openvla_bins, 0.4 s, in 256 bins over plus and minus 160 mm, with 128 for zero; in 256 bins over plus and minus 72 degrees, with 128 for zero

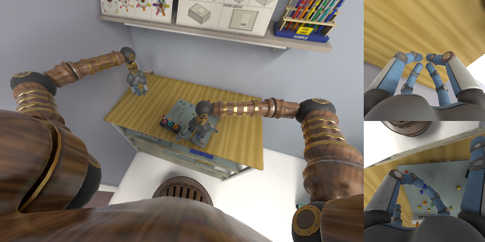R 103 95 804, 0 53 85, -19 -83 52, 10, tips 0 -15 162, 132 0 168, 0 15 162, -131 0 168. L -303 -219 920, 0 54 84, 87 41 -27, 19, tips 0 20 179, 20 0 179, 0 -19 179, -19 0 179. Base. Camera 1619, 0 -54 -84

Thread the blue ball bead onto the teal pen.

75 73 86 128 125 123 9 128 128 128 128 128 128 128 128 128 129 127 129 128 128 128 128 128 128 25 128 128 128 128 128 128 128 128 128 128 128 128 128 128 128
